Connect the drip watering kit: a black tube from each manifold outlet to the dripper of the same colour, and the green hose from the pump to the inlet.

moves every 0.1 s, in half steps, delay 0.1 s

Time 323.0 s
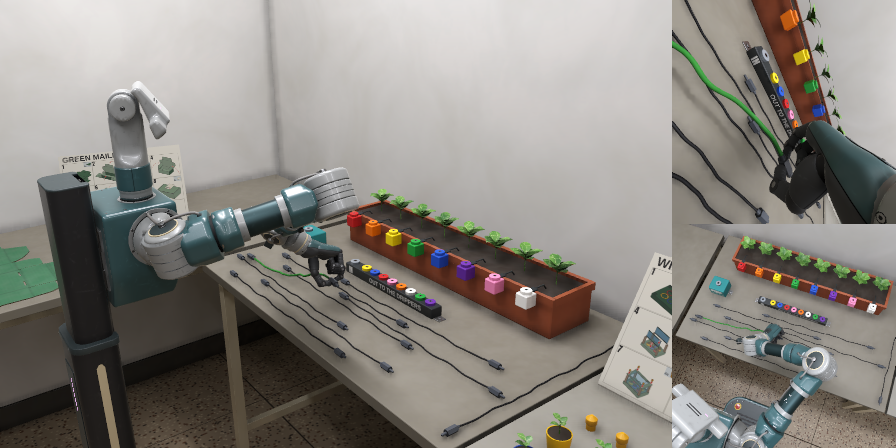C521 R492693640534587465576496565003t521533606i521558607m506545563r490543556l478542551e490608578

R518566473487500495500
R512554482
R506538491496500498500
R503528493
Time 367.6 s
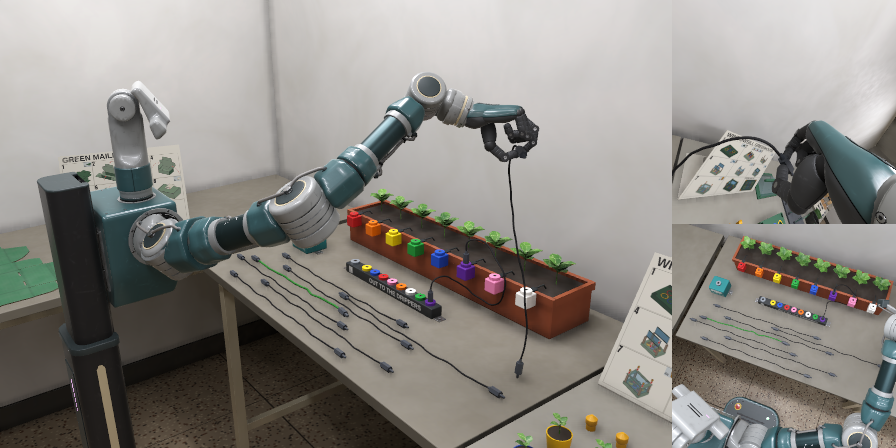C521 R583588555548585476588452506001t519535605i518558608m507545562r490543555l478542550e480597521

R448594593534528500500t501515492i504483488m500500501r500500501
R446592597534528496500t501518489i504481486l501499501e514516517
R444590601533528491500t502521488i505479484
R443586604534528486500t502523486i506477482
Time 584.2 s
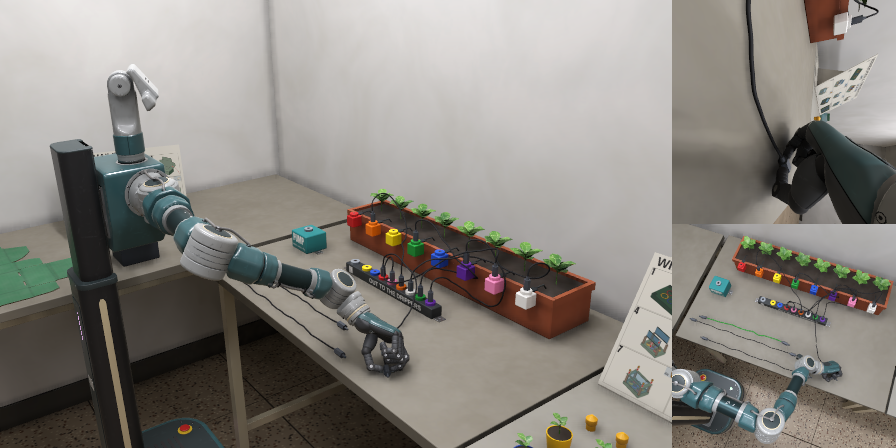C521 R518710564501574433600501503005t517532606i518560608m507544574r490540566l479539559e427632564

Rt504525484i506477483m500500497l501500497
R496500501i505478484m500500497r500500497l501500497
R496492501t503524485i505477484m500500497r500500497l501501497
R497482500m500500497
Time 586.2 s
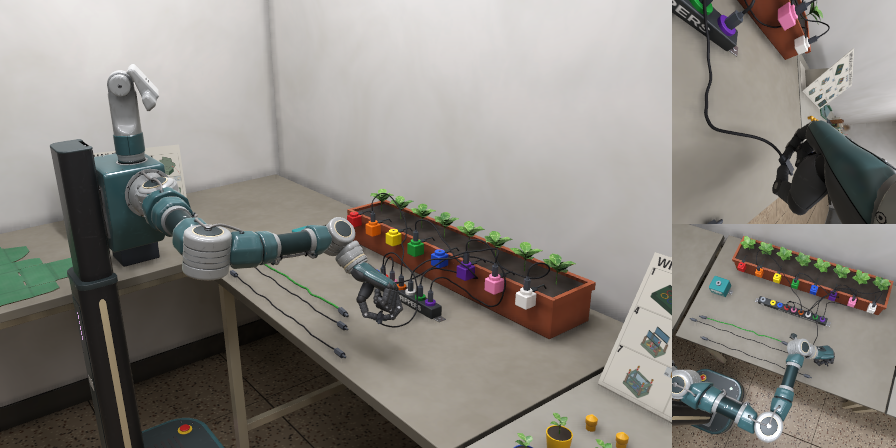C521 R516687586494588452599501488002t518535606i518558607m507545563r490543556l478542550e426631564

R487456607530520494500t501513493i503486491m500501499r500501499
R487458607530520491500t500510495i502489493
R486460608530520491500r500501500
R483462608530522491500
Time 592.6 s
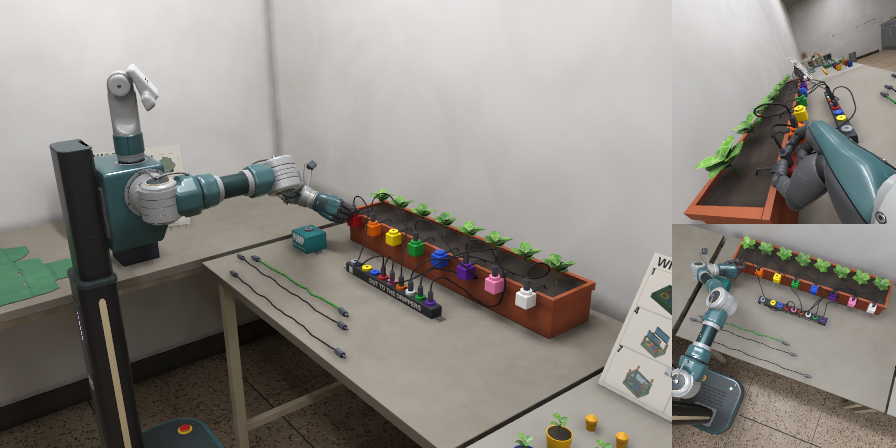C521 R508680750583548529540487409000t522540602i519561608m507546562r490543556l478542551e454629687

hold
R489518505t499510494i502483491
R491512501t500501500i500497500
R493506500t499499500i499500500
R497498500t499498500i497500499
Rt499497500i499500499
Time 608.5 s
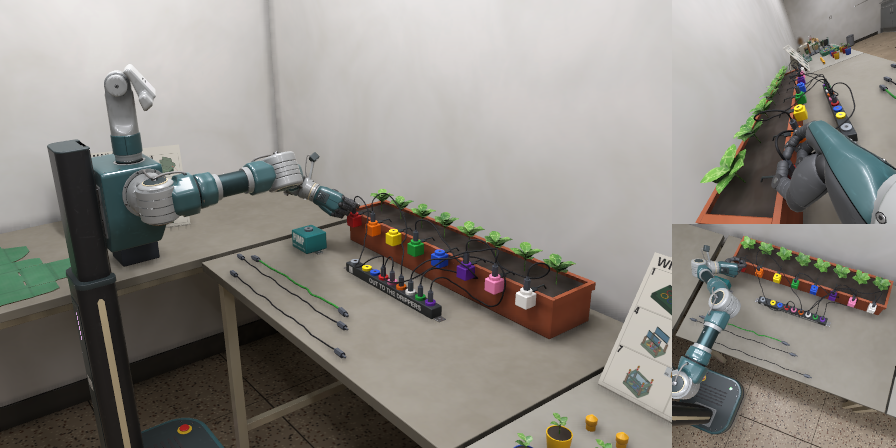C521 R509675750580549534540498408000t521539603i520556603m506545563r490543556l478542551e457626683

hold
R494536502t499511495i501490498
R493520500
R492506499
R490494497t499511495
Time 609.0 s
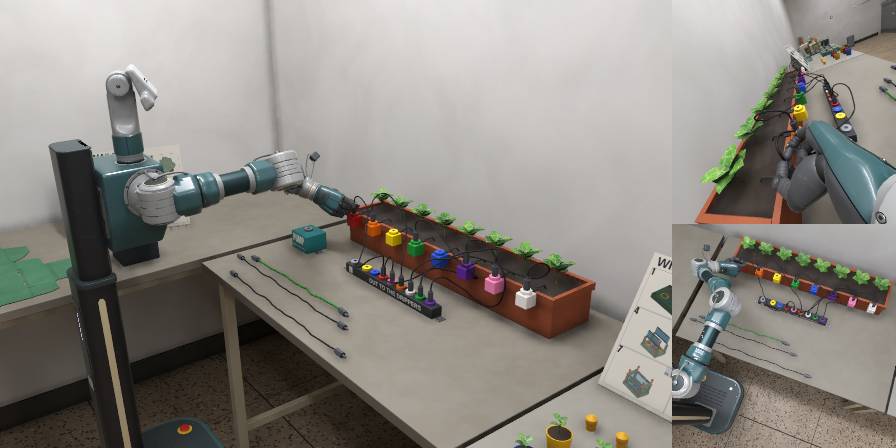C521 R509675749579551534540498409000t520539604i519555604m506545563r490543556l478542551e457625682

R490492497t499510495i501492497
Rt499508497i501494498
Rt500506498i501495499
Rt500504499i501497499
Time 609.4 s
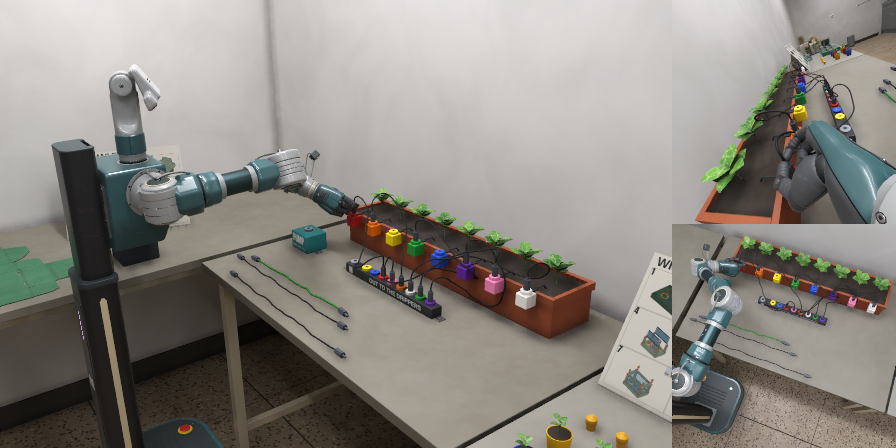C521 R508675749579551534541499409000t519539605i519555607m506545563r490543556l478542551e458623681

Rt499503499i500497499
Rt499503499i500498499m500499501r500500501l500500501
R497496500t499498499i499503499m500499505r500499504l501499504
R497496500t499493500i499508500m500498506r500498509l501498506
R497496500t500491501i499509500m500499509r500499506l501498507
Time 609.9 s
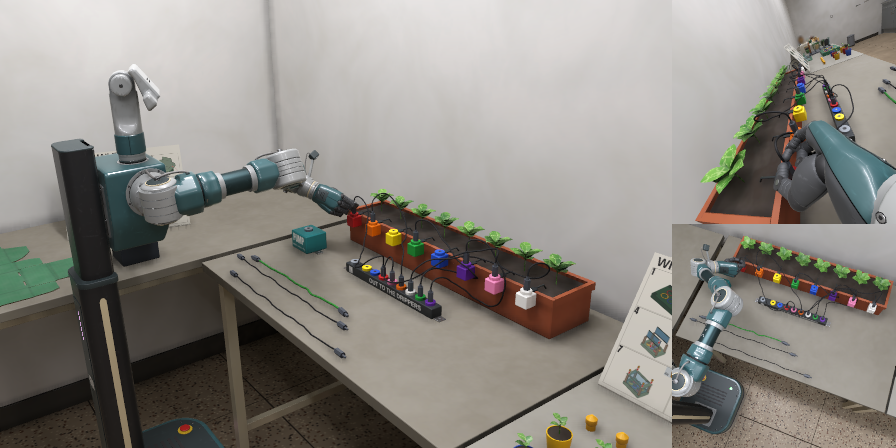C521 R508674749579551534541499409000t518538607i519556608m506544564r490542557l478542552e458623681

Rt500492502
Rt500496500m500500505r500500502l500499503
R497504500
R496512498
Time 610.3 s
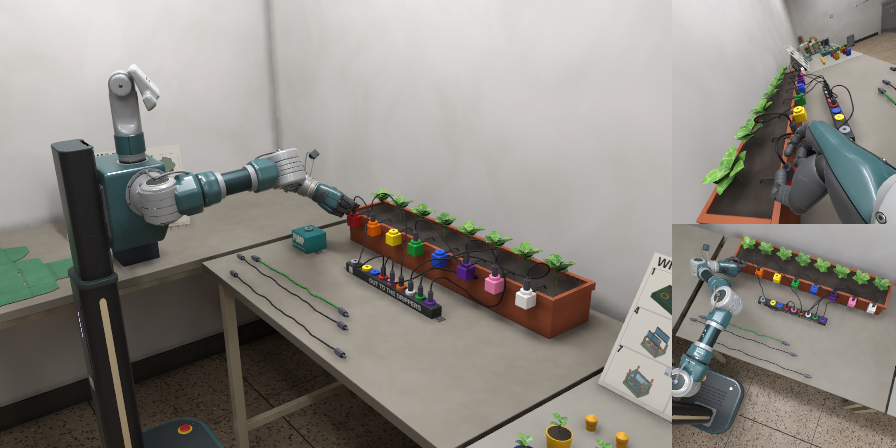C521 R508674749579551534541499409010t518529608i518565608m506543573r490541564l479539559e458623681

R496518498r500499501
R496520498503502500500r500499501
R497514500
R497506500500500500500
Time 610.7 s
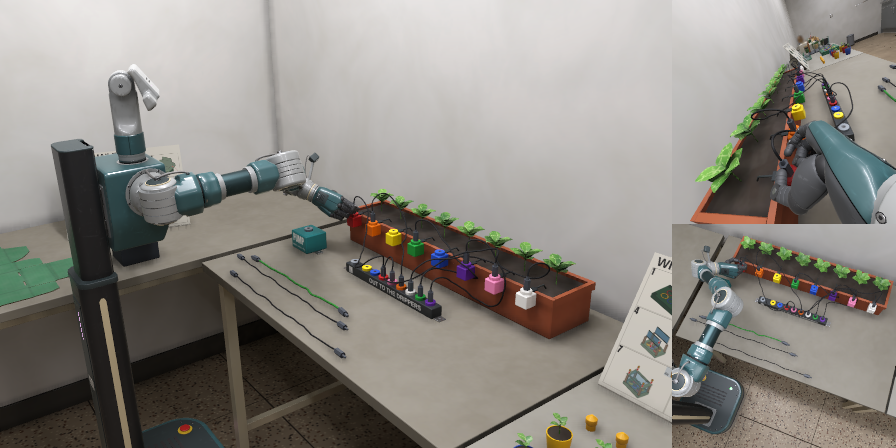C521 R508677749579551534540499408010t518529607i518565608m506543574r490540565l479539560e458624681

hold
hold
Rt500503500i500497500
R497498500t500505500i500495500
hold
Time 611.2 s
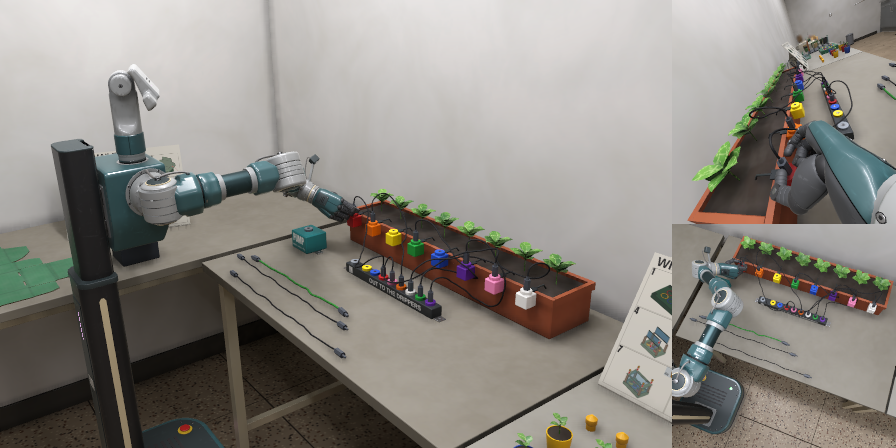C521 R508678749579551534540500408009t518529607i518564608m506543574r490540566l479539560e458625681

Rt500499500i501495500
Ri501495500
Ri500495500
Ri500497500
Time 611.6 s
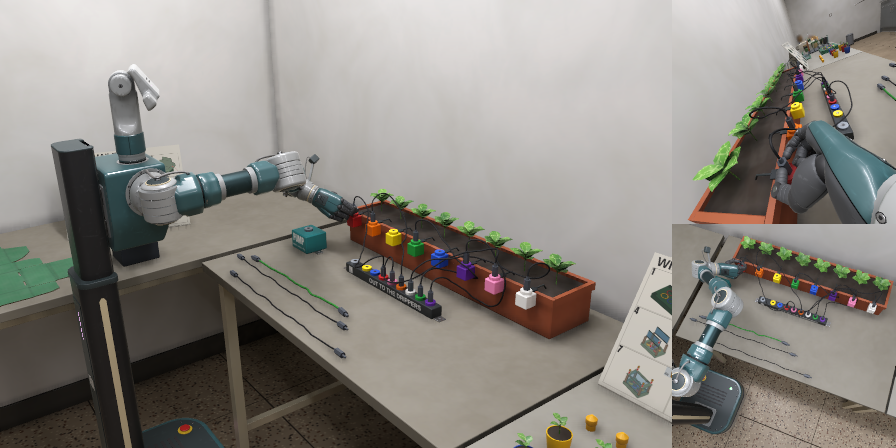C521 R508678748579551534540499408005t517531607i519559608m506543574r490540566l479539560e458625681

Rt501511495i501492495m500500499r500500499l500500499
Rt503521489i504484488m500500497r500500497l501500497
Rt504528482i506478481
R497496500m500500497r500500497
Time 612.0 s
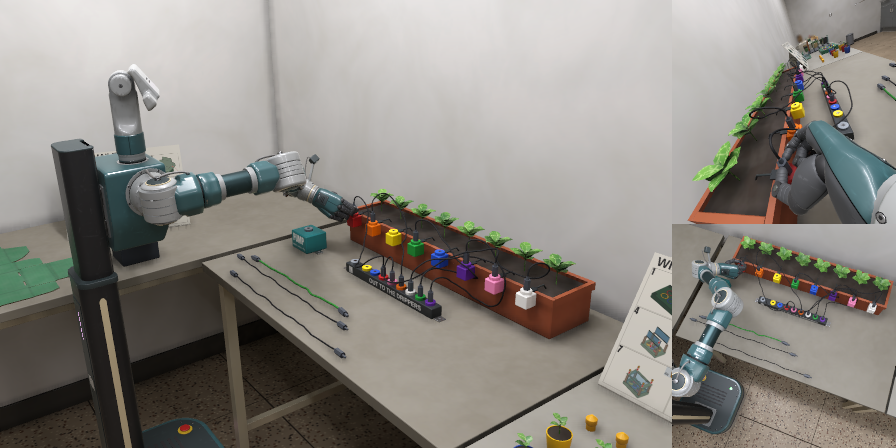C521 R508678749579551534540500408003t518532607i518557608m507543572r490540564l479539558e458625681

R497494500t503528481i506475481m500500497r500500497l501500497
Rt503528480m500500497
Ri506475480m500500497r500500497
Rm500500497r500500497l500500498
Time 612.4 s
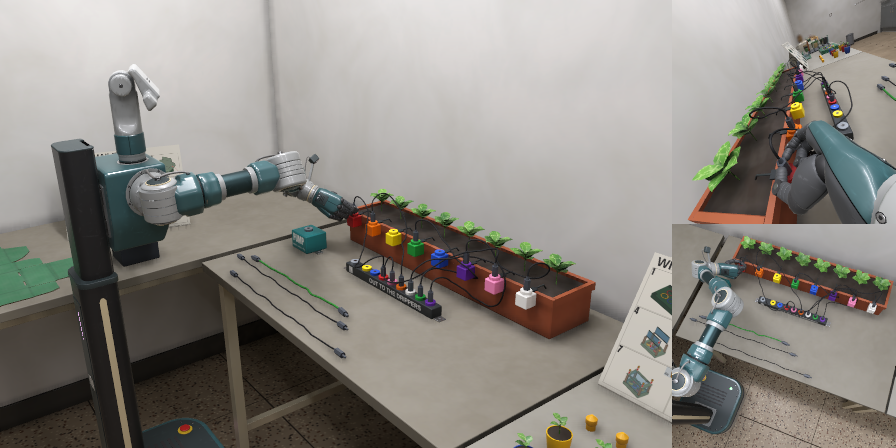C521 R508677748579551534540499408002t518533608i518557608m507543569r490540561l479539555e458625681

hold
Rm500500497r500501498l500501498
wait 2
R499496498t501515491i503485491
Rt500499500i500499500m500500501r500499500l500499501
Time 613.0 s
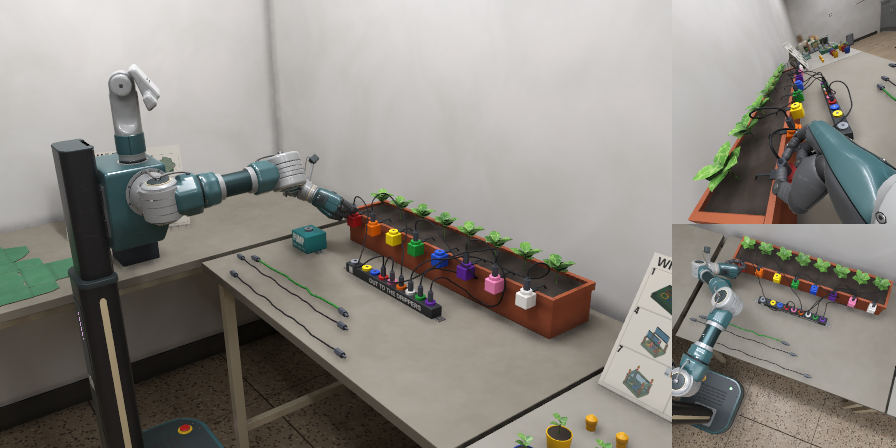C521 R507677748579551534540500408002t518533608i518557609m507543564r491541557l479540552e458625681

Ri500501500
R499498498t500498500i500502500
Rt501498500i500503500
R497498500t501497499
R487486495t500492498i499509499m500500504r500500502l500500502
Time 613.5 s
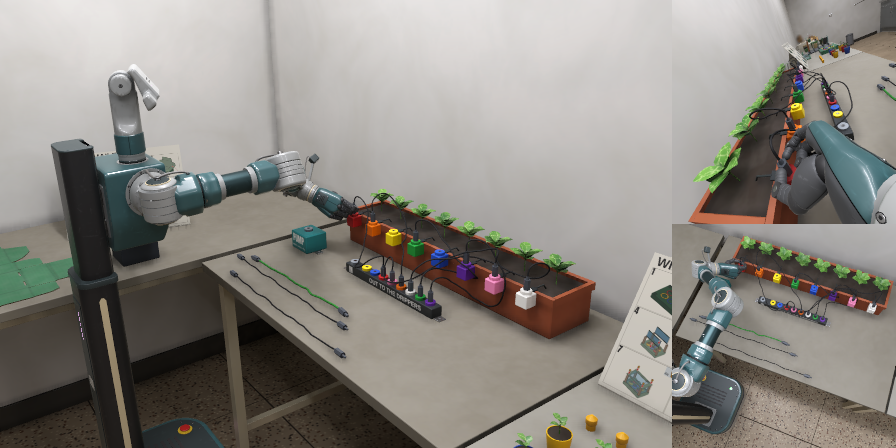C521 R508677748579551534540499408006t518530608i518559609m507543565r491540558l479539553e458625681

R470472489t499490500i498509499m500500506r500500505l500500503
R449462482498504504500t499495499i499508499m500500506l500499503
R432462480497508510500t499500500m500500505l500500502
R419474482492516520500t500503499i500501500r499500502l500500502
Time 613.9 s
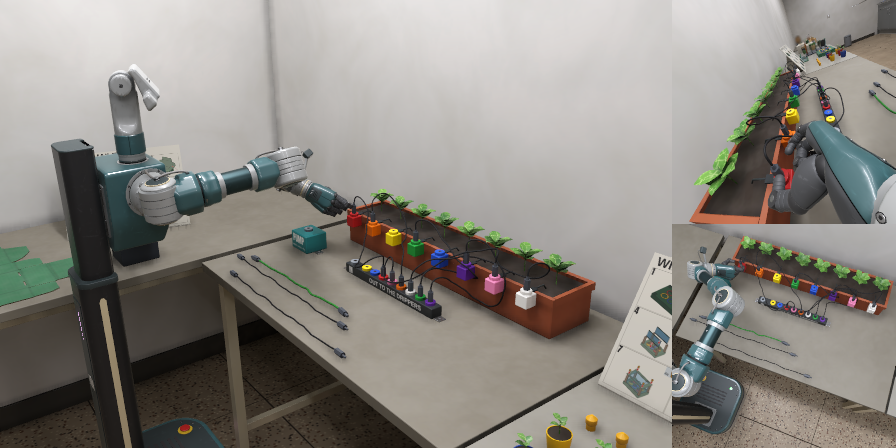C521 R501672746579553533539500408019t517522607i517569608m507543571r491539562l479538556e459621679

R415486484489526532500r499500502l501500502e481480528
R418502487486532539500e470472541
R424510490488534542500r500500502l500500502e468474542
R427518490489534544500e471482535
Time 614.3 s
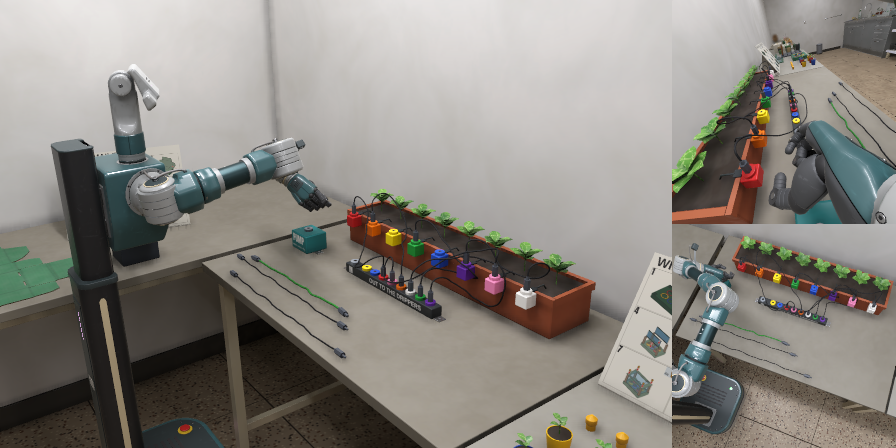C521 R485670742569570516522500402017t517524607i517569608m507543574r490539564l479538558e456616683

R428520492492534545500r500501501e473486531
R428520492495534545500r500501501e478492525
R430522491499534544500e485496518
R431520490502532545500e496504508
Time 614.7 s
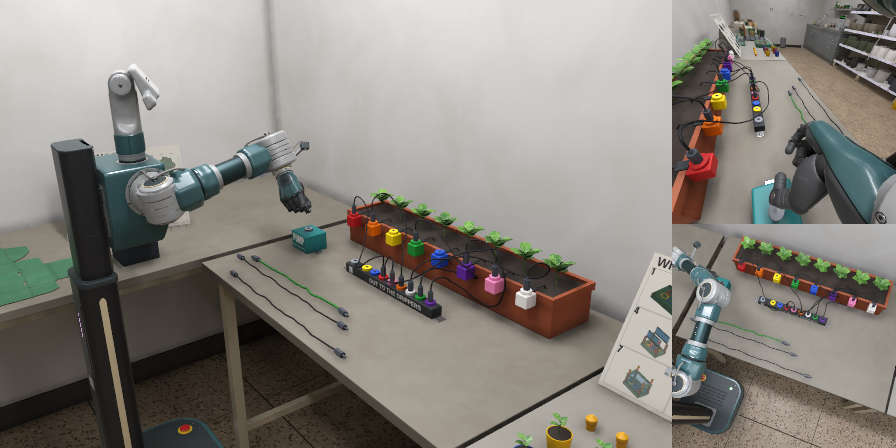C521 R470675740546589499499500400016t517525607i517569608m507543574r490540566l478539559e451613689

R433520488504532544500e503508498
R432520487507532544500e509504491
R432520487508534543500e511498485
R432520487511534544500e520506476
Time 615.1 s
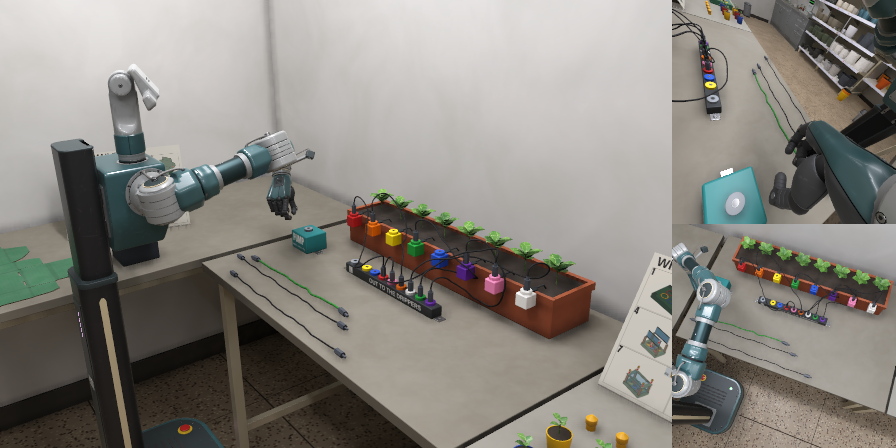C521 R455680738517598496477500403016t517525606i517569608m507543574r490540566l478539559e451613689

R432520487513532542500
R431520485517532542500
R432520484519532541500
R432520484520534539500
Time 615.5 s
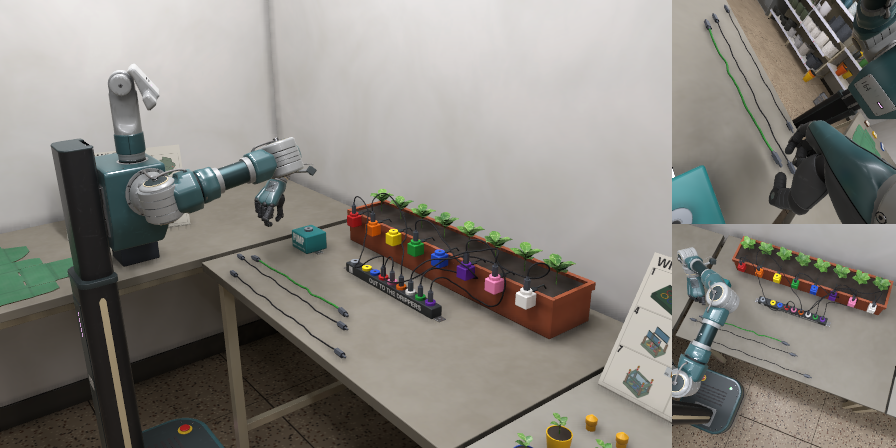C521 R441684736489599506455500411016t517525606i517569608m507543574r490540566l478539559e456615682

R432524484522534538500
R434526486525532536500
R436530486527532535500
R441534485529532534500e527570417
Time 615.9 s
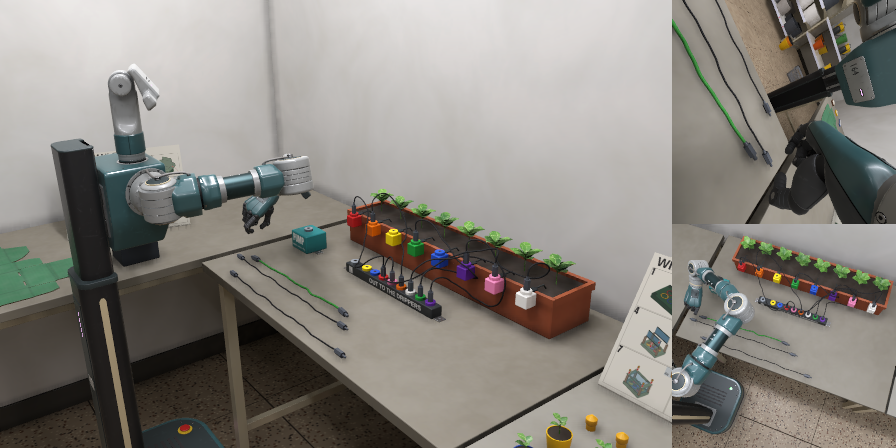C521 R427688734469591526436500423016t517525606i517569608m507543574r490540566l478539559e464624668

R448540488528530529500e520574417
R456544489526524523500e510570431
R465546493520518518500e504552451
R478542496511510509500e500536473
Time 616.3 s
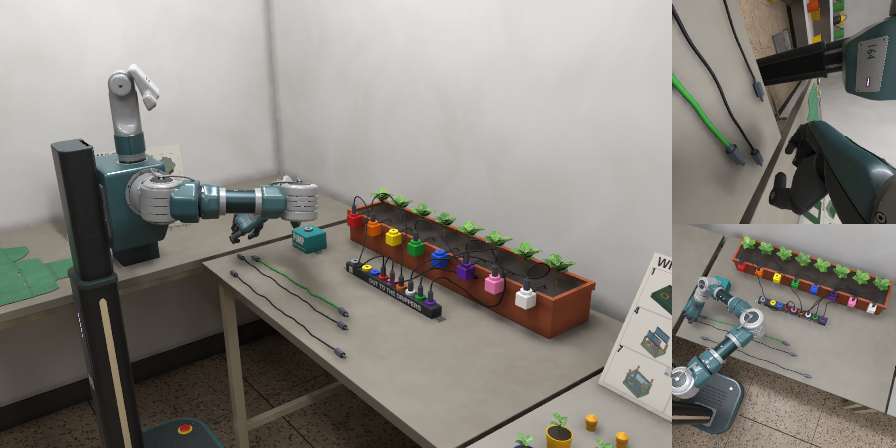C521 R417696733460578549423500437016t517525606i517569608m507543574r490540566l478539559e468637653

R489534498e498528490
R496518501e498516497
R497508500500500500500e499506498
hold
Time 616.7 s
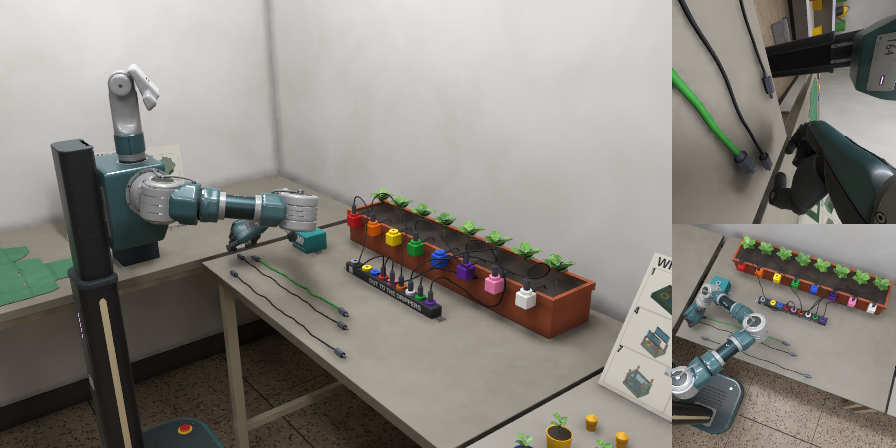C521 R415702733460575553421500439016t517525606i517569608m507543574r490540566l478539559e468642649

hold
hold
R497512502502504499500
R494524502502506499500
R493534500502506499500
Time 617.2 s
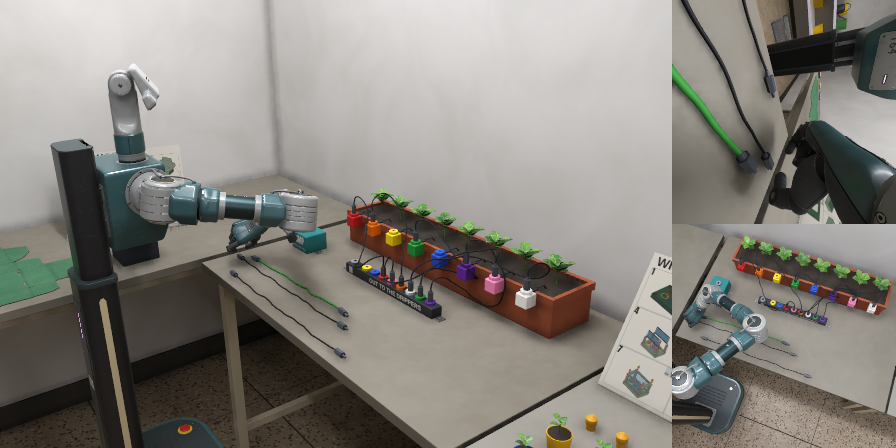C521 R415703733461575554420501440016t517525606i517569608m507543574r490540566l478539559e468643649

R494534502502504499500
R497528502502504499500
R496520501
R497510500
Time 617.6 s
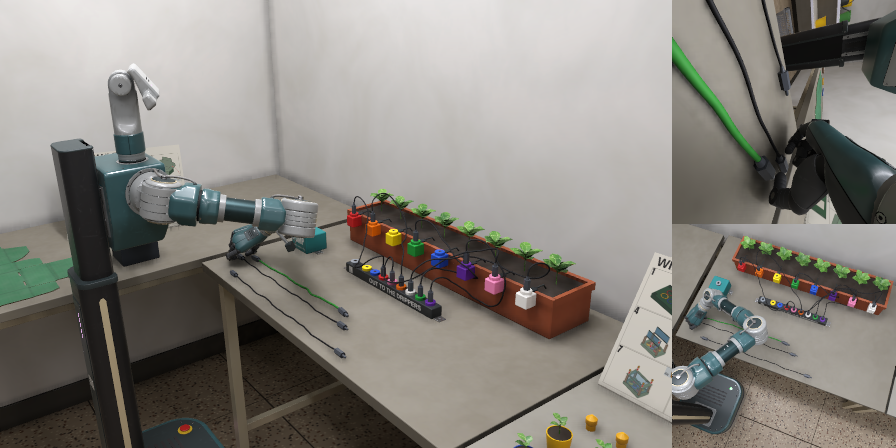C521 R414709733463574556418502443016t517525606i517569608m507543574r490540566l478539559e467646649

hold
hold
Rt500505500i500495500
R499502498
hold
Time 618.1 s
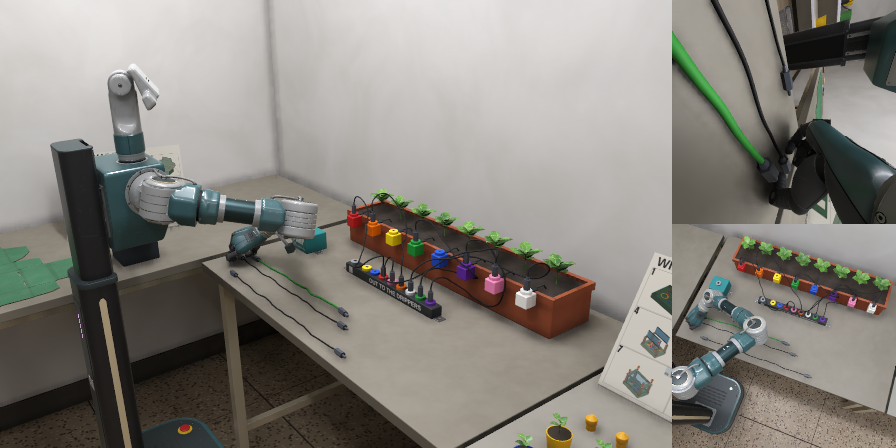C521 R414710733463574556418502443015t517525606i517569608m507543574r490540566l478539559e467647649

Ri500495500
Rt500501500
Rt500501500i500495500
Rt500503500i500495500
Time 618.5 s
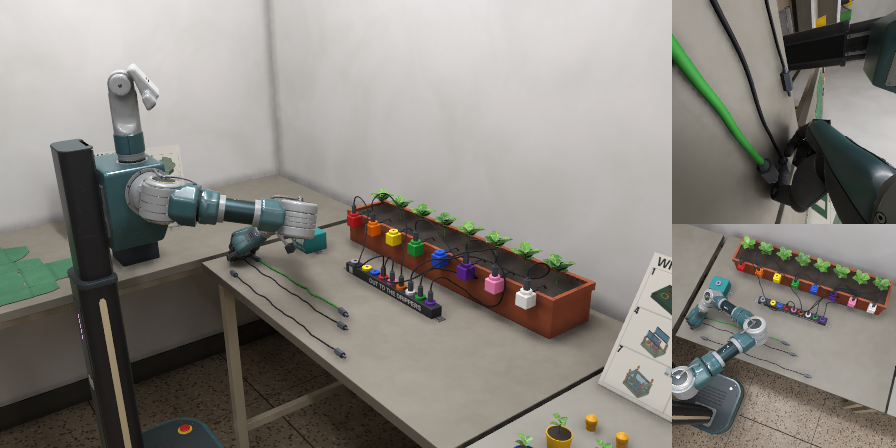C521 R414710733463574556418502443008t517530607i518563608m507543574r490540566l478539559e467647648

Rt500503500
Rt500504500i500495500
Rt501503498i501496498
Rt502513493i503487493m500501498r500500498l501501498
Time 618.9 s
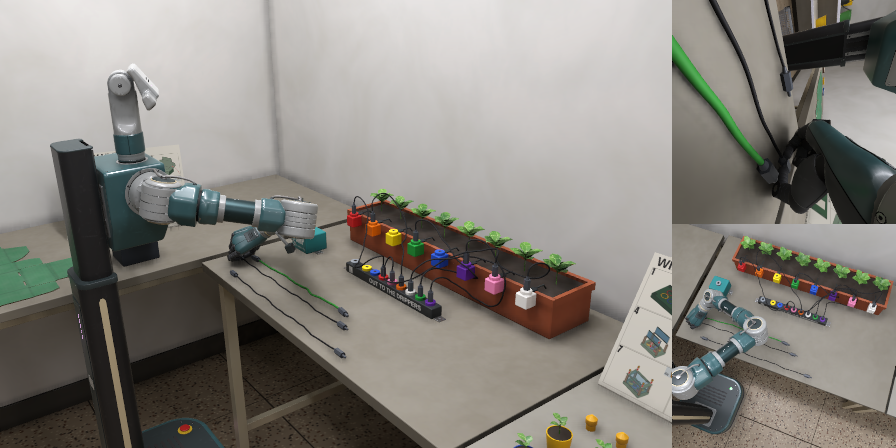C521 R414710733463574556418502443004t517532607i518560608m507543574r490540566l478539559e467647648

Rt504522485i505479485m500500497r500500497
Rt504525484i505477484m500500497l501501497
Rt503525484i503477484m500500497r500500497
R498494501i505477484m500500497r500500497l501500498
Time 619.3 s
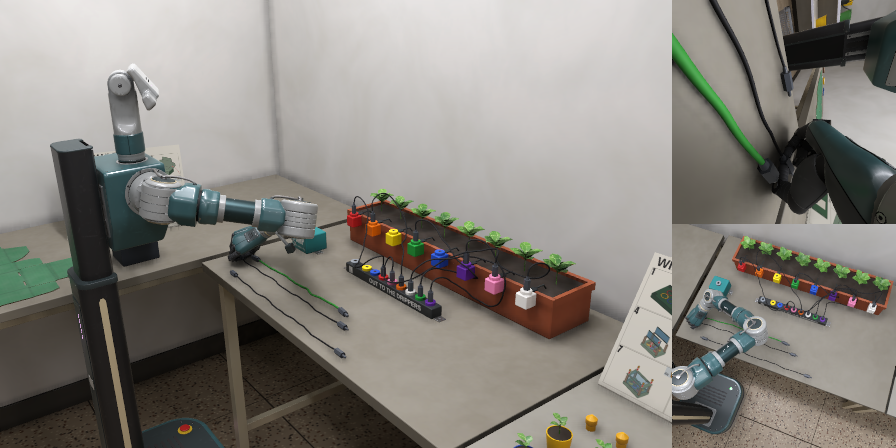C521 R414710733463574556418502443001t519535605i519558606m507543571r490540563l479540557e467647648

R497484500m500500497l500500498
R497468500t502522486i505478484m500500497r500500497l500500498
R497462500t501518490i504481487m500500497l500500498
R497472500t500513492i503484490m500500497r500501497l500501498
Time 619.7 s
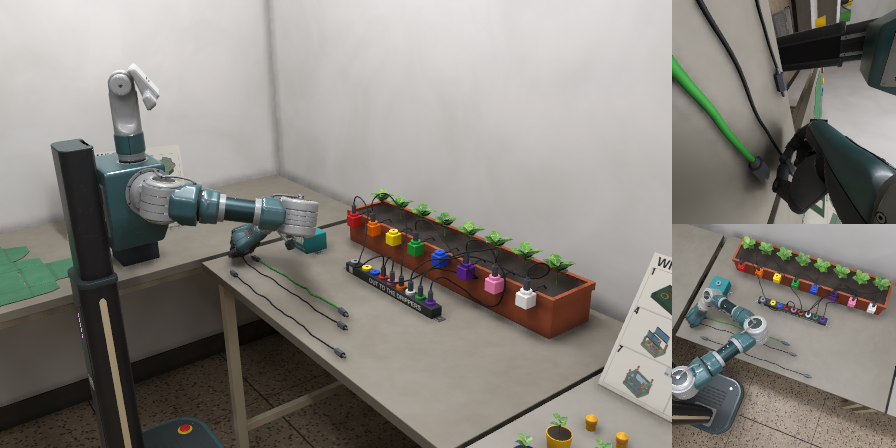C521 R415706733463574556418502443000t519536605i518558607m507544567r490540560l479540554e467645648

Rt500509495i503488493m500500497r500501497l500501498
Ri502488493m500500497l500501498
Rm500501498r500501498l500501498
hold
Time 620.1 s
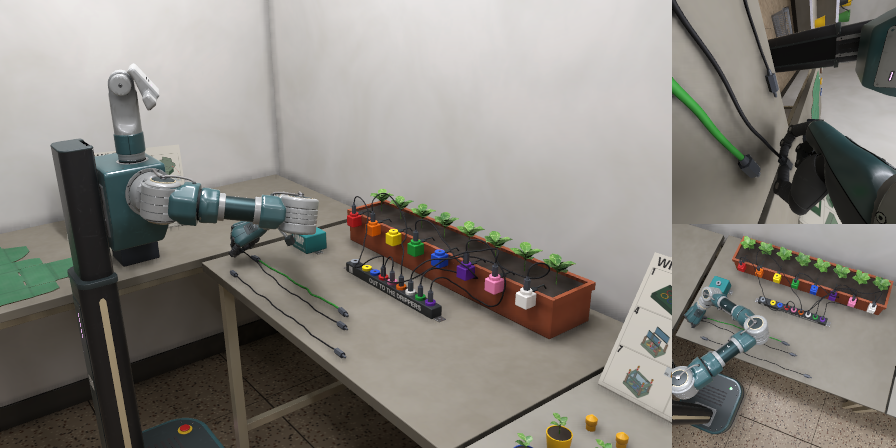C521 R414704733463574556418502443001t517535605i522558607m507544563r490541557l478541552e468644647

R500494500
R508480497499498498500m500501500r499502499
R519464492494494495500
R531452485486488488500
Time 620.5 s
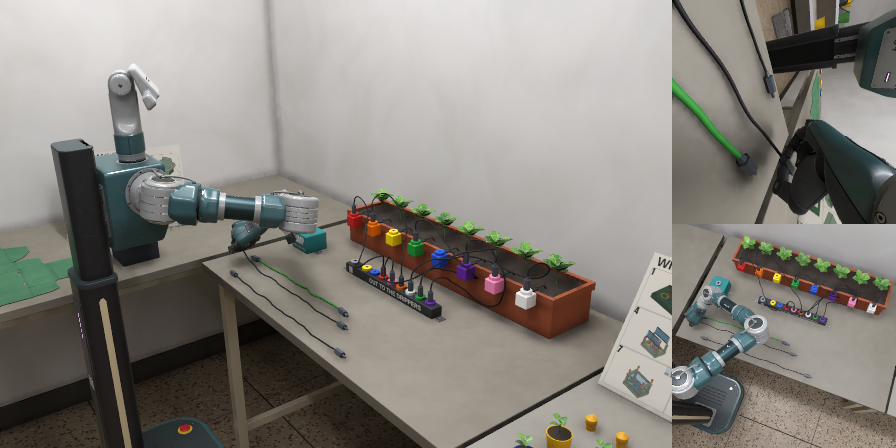C521 R416701732463575555418502442002t518535605i519558607m507545562r490543556l478542551e468643647

R547448479477484482500
R562448473470478475500t501512494i502487492
R573454468468474471500t502514492i503485490
R580460464468474469500t502517491i502482488e493430532
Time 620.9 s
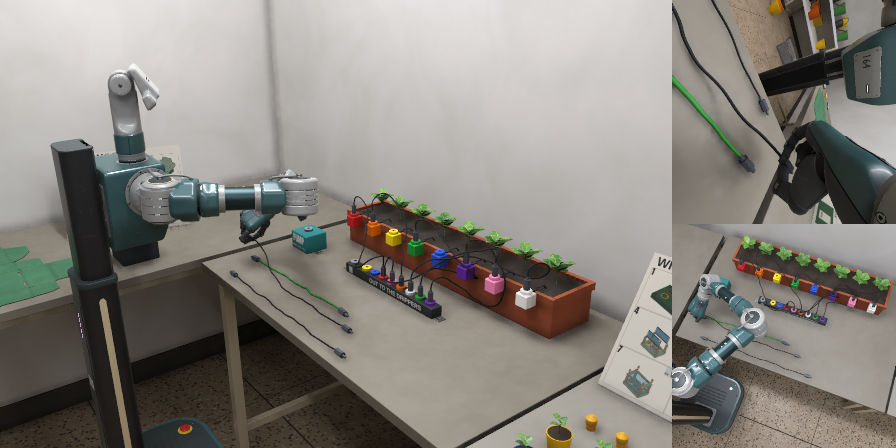C521 R427691727468587537427502432001t517535605i522557607m507545562r490543556l478542551e469632650

R583468461470474467500t504520489i500481486e492442530
R584474460470472465500t504522487i503479484e490448527
R586480459472472464500t504524484i505477481
R586486459475472461500
